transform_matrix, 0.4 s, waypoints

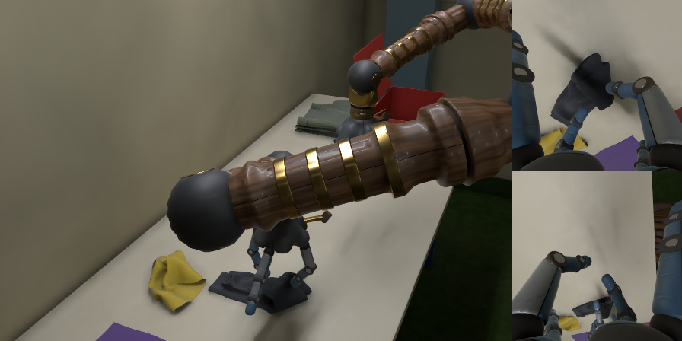R 481 -289 179, 0 1 -100, -44 90 1, 35, tips 0 -27 179, 143 0 160, 0 27 179, -143 0 161. L 553 52 75, 2 0 -100, -100 2 -2, 54, tips 0 36 179, 144 0 159, 0 -37 179, -146 0 158. Base. Camera 136 910 870, 42 -77 -47, -89 -46 -4
right matrix: -0.899 -0.437 0.001 0.481 -0.437 0.899 0.006 -0.289 -0.004 0.005 -1.000 0.179; gripper: 0.035; thumb: 0.000 -0.027 0.179; index: 0.143 0.000 0.160; middle: 0.000 0.027 0.179; ring: -0.143 0.000 0.161
left matrix: -0.016 -1.000 0.023 0.553 -1.000 0.016 0.003 0.052 -0.003 -0.023 -1.000 0.075; gripper: 0.054; thumb: 0.000 0.036 0.179; index: 0.144 0.000 0.159; middle: 0.000 -0.037 0.179; ring: -0.146 0.000 0.158
base: 0.000 0.000 0.000

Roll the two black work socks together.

right index: 0.147 0.000 0.156; ring: -0.147 0.000 0.156
left matrix: -0.082 -0.994 0.066 0.529 -0.997 0.081 -0.009 0.049 0.004 -0.066 -0.998 0.037; gripper: 0.055; thumb: 0.000 0.037 0.179; index: 0.147 0.000 0.157
